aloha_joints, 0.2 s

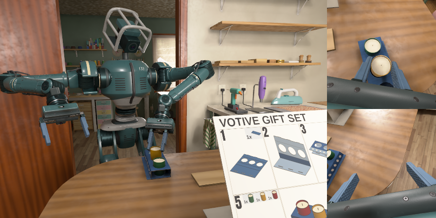R joints 65 86 -70 125 -116 50 33, 469 -329 157, 65 17 -74, 25 -97 0, 110. L joints 99 20 -120 104 -134 36 71, 509 -31 76, 50 -44 -74, -67 -74 -1, 43. Torso joints 403. Base. Camera 1172 -317 362, -88 43 -18, 44 90 -1
[1.719, 0.356, -2.095, 1.819, -2.343, 0.637, 1.231, 0.39, 1.140, 1.505, -1.224, 2.190, -2.018, 0.864, 0.572, 1.00, 0.403, 0.000, 0.000, 0.000]

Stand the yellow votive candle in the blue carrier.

[1.716, 0.356, -2.094, 1.818, -2.347, 0.637, 1.231, 0.35, 1.137, 1.505, -1.226, 2.189, -2.022, 0.861, 0.573, 1.00, 0.405, 0.000, 0.000, 0.000]
